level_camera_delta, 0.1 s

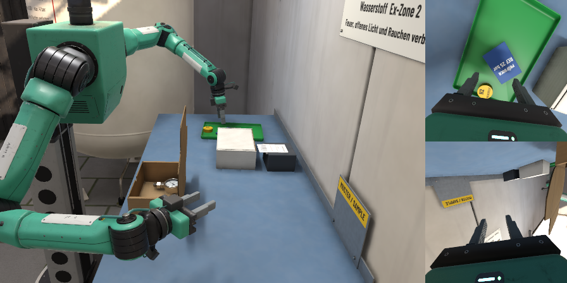R -15 469 708, 70 5 71, -72 0 70, 44. L 54 570 1593, 15 99 2, 17 -1 -99, 78. Base. Camera 647, 1 40 92, 100 -2 0

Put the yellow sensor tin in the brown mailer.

R500500500 L502506505501500499500
